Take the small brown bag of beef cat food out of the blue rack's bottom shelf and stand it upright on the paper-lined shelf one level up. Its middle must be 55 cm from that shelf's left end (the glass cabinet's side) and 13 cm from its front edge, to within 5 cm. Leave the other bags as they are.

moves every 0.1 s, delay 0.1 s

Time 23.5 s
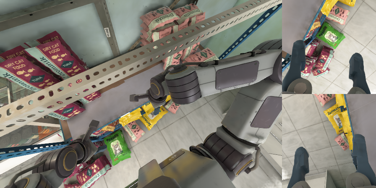C568 R507613280490599494458502591072e569544284 L450615244506597522573511432072e420536184 E471569

hold
B497496500
B491487500
B482474499
B475462499
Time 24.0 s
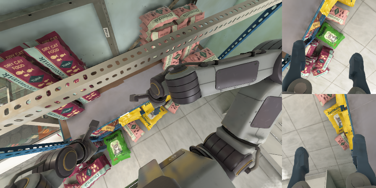C569 R522614279490599494456502590072e581544285 L465616243506597522573511433072e434537183 E471569

B470455499
B468452499
B468455499
B473461499
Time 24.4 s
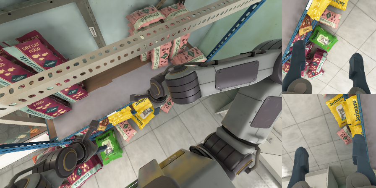C569 R517611279491599494457502590072e578541283 L460613242506597522573511433072e430534183 E471569

B480471499
B489483499
hold
hold
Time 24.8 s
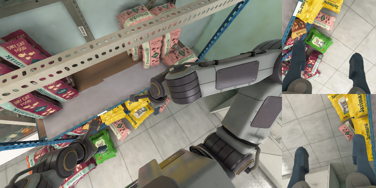C569 R512614278491599494457502590072e573544283 L456616242506597522573511433072e425537182 E471569

hold
hold
hold
hold
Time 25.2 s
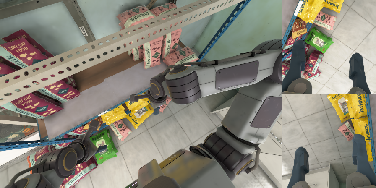C568 R515613283491599494457502590072e577543287 L459615246506597522573511433072e429536186 E471569

hold
E506498
E527491
E559481
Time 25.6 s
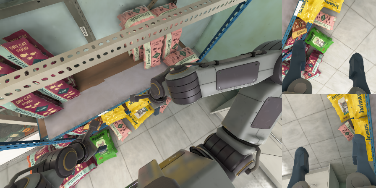C568 R515613282491599494457502590072e577543287 L458615246506597522573511433072e428536187 E472568

E594471
E621463
E635458
E633458
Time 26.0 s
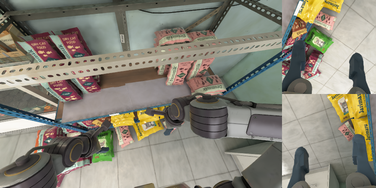C563 R526615271489599497489502599072e586545255 L461616255513597519547511412072e413537208 E498560

E617463
E587473
E551484
hold
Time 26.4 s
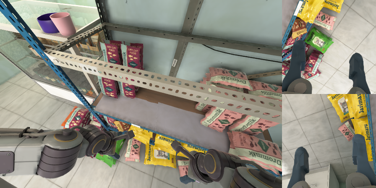C553 R542619255489599503540502592072e586549212 L477620274521597510497511401072e413541257 E522553

hold
hold
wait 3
R500501500 L500501500
R500504500e500504500 L500504500e500504500
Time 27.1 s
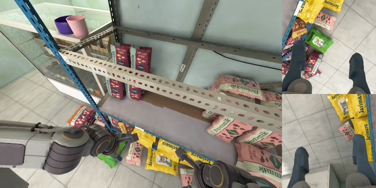C552 R544617246489599504547502588072e585548200 L481619270521597509490511401072e416540258 E524552

R500509500e500510500 L500509500e500510500
R500516500e500517500 L500516500e500517500
R500524500e500523500 L500523500e500523500
R500531500e501528501 L500530500e501527502
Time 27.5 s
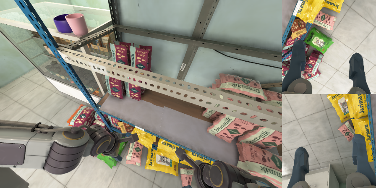C552 R544620248489599504547502588072e584550202 L481622272521597509489511401072e415543261 E524552

R500534500e501530502 L500534500e502529502
R500533500e501531502 L500534500e502530502
R500531500e500530501 L500532500e501530501
R500530500e500529500 L500530500e500530500
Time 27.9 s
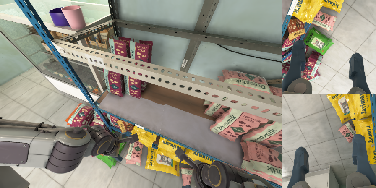C551 R544621248489599504546502589072e586550203 L481623271521597509491511401072e416542260 E524552

R500529500e500529500 L500529500e500529500
R500528500e500528499 L500528500e500529500
R500528500e500528500 L500528500e500528500
R500527500e500528499 L500527500e499528499
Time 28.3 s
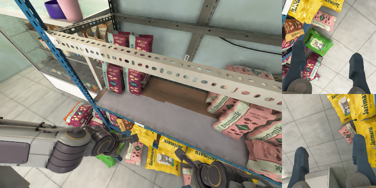C552 R542621248489599504546502589072e583550202 L479622271521597509490511401072e414542260 E524552

R500529500e500529500 L500529500e500529500
R500529500e500529500 L500529500e500529500
R500528500e500529500 L500528500e500529500
R500528500e500528500 L500528500e500528500
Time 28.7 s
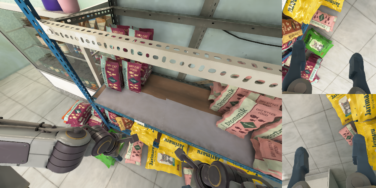C552 R543622250489599504546502589072e584551204 L480624273521597509491511401072e415543262 E524552

R500527500e500528500 L500527500e500528500
R500527500e500528500 L500527500e500528499
R500527500e500528499 L500527500e499528499
R500525500e499527498 L500525500e498528498
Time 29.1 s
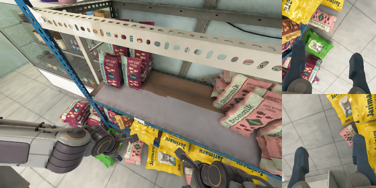C552 R546621250489599504547502588072e587550204 L483623274521597509489511401072e418542263 E524552

R500520500e499524497 L500520500e497525497
R500513500e499516498 L500513500e498517497
hold
hold
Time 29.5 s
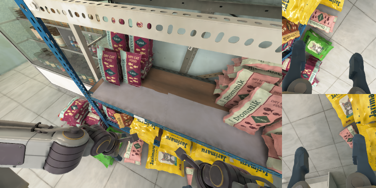C552 R543618248489599504546502589072e583548201 L480620271521597509490511401072e414541259 E524552

hold
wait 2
R500503500 L500503500
R500510500e500510501 L500510500e500510501
R500519500e500519500 L500519500e500519501
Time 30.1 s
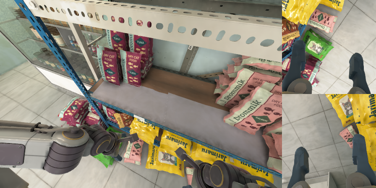C552 R543618248489599504547502589072e583548201 L480620271521597509490511401072e414540260 E524552

R500526500e500526500 L500526500e500526500
R500527499e500528499 L500527499e499528499
R500521499e500523499 L500521500e499523499
R500513500
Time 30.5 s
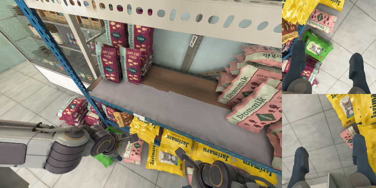C552 R543619248489599504546502589072e584550202 L479621271521597509491511401072e414543258 E524552

L500505500
hold
R500501500
L500501500
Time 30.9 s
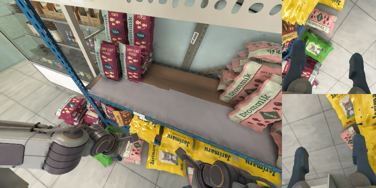C552 R543616249489599504546502589072e584547202 L480618272521597509490511401072e414539260 E524552

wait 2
L495506505500499499471e493509507
L489513511500498497500e485519515
L482522519500497495500e472539528
L475528526500496493500e461558532
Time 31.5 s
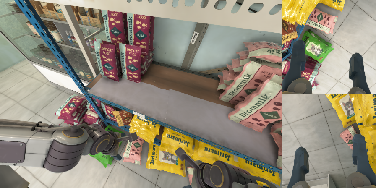C552 R543616249489599504546502589072e584547202 L478621275524597509492511401067e410544264 E524552

L469535532500495492500e454567525
L464540536500494492500e451569512
L461544538500493491500
L460546538500493491500
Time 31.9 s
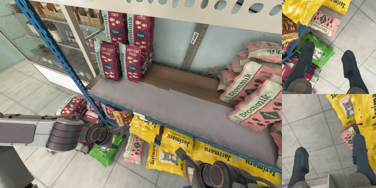C552 R543616249489599504546502589072e584547202 L469630284531594509497511401043e395565270 E524552

L459546539500493491500
L459546539499494491500
L459546539499494490500
L459547539499494490500
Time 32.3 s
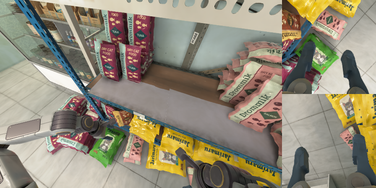C552 R543616249489599504546502589072e584547202 L457644296541591510505509401043e384583264 E524552

L459547539499493490500
L459546540499493490500
L459545541499493490500
L458545541500494491500
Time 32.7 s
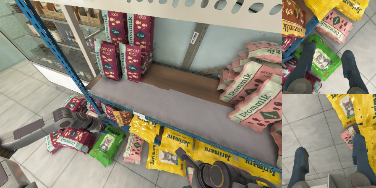C552 R543616249489599504546502589072e584547202 L445659308550586511513505401043e382589261 E524552

L458545542500494491500
L460544543500494490500
L471543547499495491500
L487542549500496492500
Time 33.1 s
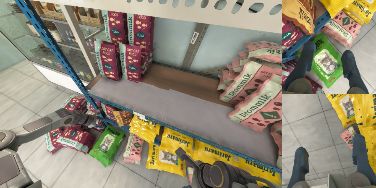C552 R543616249489599504546501589072e584547202 L432673321558580513520502402043e389589270 E524552

L508538546
L524532541
L530525532500500498500
L527518525
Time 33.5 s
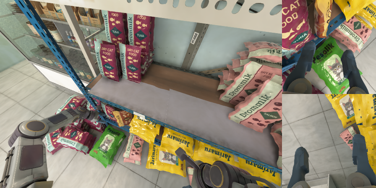C552 R543616249489599504546501589072e584547202 L433684335562577514522500403043e402600280 E524552

L519511516
hold
L505502504
hold
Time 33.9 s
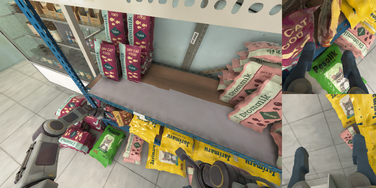C552 R543616249489599504546502589072e584547202 L438688340563577514523499403043e408606282 E524552

hold
hold
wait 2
L507501501
L515503503
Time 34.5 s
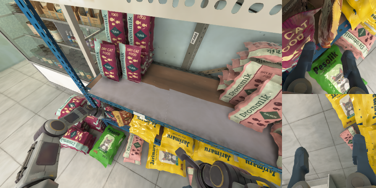C552 R543616249489599504546502589072e584547202 L439688340563577514523500403043e408606283 E524552

L524504505
L529505506
L532505506
L531505505
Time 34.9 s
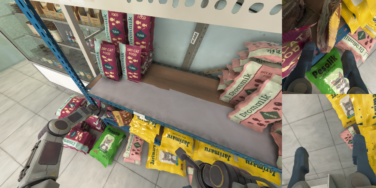C552 R543616249489599504546502589072e584547202 L446689342563577514523500403043e413607284 E524552

L527505505
L523504504
L515503503
hold
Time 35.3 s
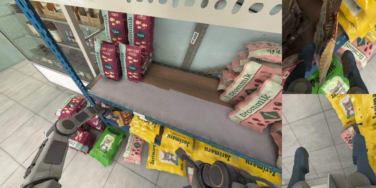C552 R543616249489599504546502589072e584547202 L454690344563577514523500403043e417609286 E524552

hold
hold
hold
hold
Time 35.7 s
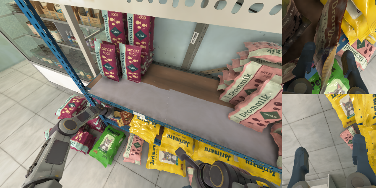C552 R543616249489599504546502589072e584547202 L455691344563577514523500403043e418609286 E524552

hold
hold
hold
hold
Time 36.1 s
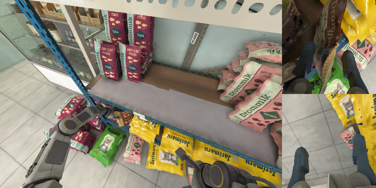C552 R543616249489599504546502589072e584547202 L455691344563577514523500403043e418609286 E524552

hold
L501500500500500500460
L501500500500500500460
L500500500500500500460
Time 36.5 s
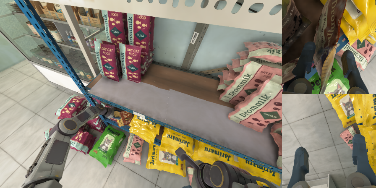C552 R543616249489599504546502589072e584547202 L455691344563577514523500403043e418609286 E524552

L500500500500500500460
hold
hold
hold
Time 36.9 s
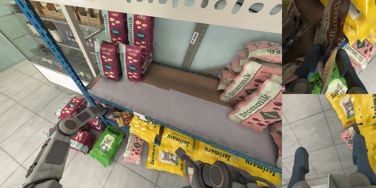C552 R543616249489599504546502589072e584547202 L456691344563577514523500403016e418609286 E524552

hold
hold
hold
hold
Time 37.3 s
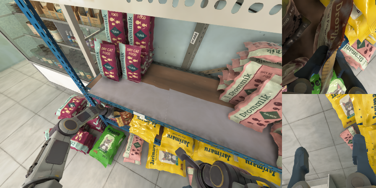C552 R543616249489599504546502589072e584547202 L456691344563577514523500403002e418610286 E524552

hold
hold
L498497499
L497494498
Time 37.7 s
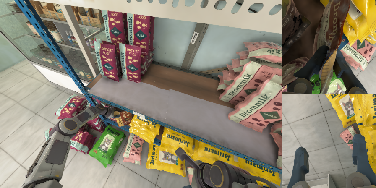C552 R543616249489599504546502589072e584547202 L456691344563577514523500403001e418609286 E524552

L495489496
L493485494
L491481493
L491479492
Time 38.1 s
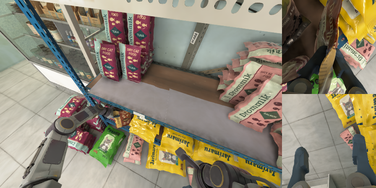C552 R543616249489599504546502589072e584547202 L454688342562577515523500403001e414604286 E524552

L491479493
L492481494
L495485496
hold
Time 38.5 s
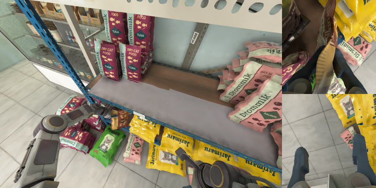C552 R543616249489599504546502589072e584547202 L451682340562577515523500403001e409598285 E524552

hold
hold
hold
hold
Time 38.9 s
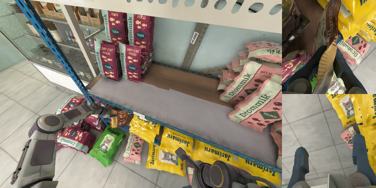C552 R543616249489599504546502589072e584547202 L451681340562577514523500403001e408597284 E524552

hold
L499499502
hold
L499498502
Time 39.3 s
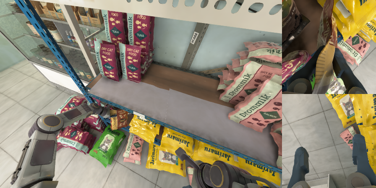C552 R543616249489599504546502589072e584547202 L451681340562577514523500403001e408598285 E524552

hold
hold
hold
hold
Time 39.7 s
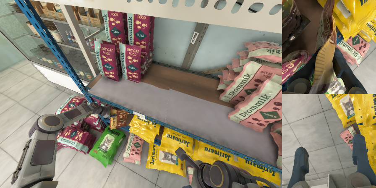C552 R543616249489599504546502589072e584547202 L451681340562577514523500403001e408597285 E524552

hold
hold
hold
hold
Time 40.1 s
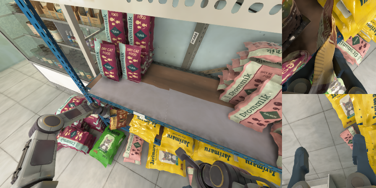C552 R543616249489599504546502589072e584547202 L451681340562577514523500403001e408597285 E524552

hold
hold
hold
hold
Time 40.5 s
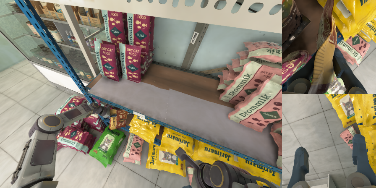C552 R543616249489599504546502589072e584547202 L451681340563577514523500403002e408597285 E524552

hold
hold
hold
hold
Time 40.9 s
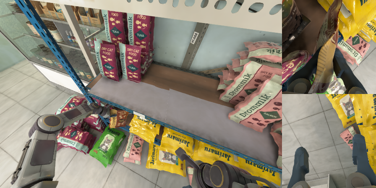C552 R543616249489599504546502589072e584547203 L451681340562577514523500403001e408597285 E524552

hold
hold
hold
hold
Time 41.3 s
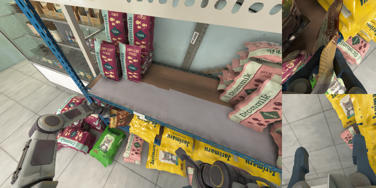C552 R543616249489599504546502589072e584547202 L451681340562577514523500403001e408597285 E524552

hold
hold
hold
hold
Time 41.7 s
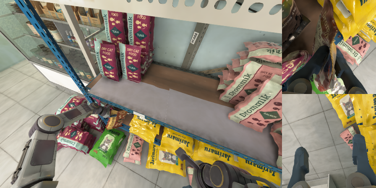C552 R543616249489599504546502589072e584547202 L451681340562577514523500403001e408597285 E524552

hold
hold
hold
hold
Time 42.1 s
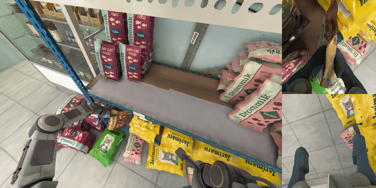C552 R543616249489599504546502589072e584547202 L451681340562577514523500403002e408597284 E524552

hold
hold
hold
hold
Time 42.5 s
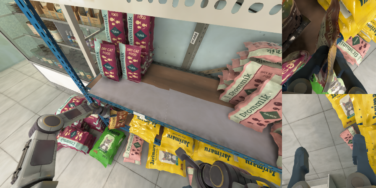C552 R543616249489599504546502589072e584547202 L451681340562577514523500403002e408597284 E524552

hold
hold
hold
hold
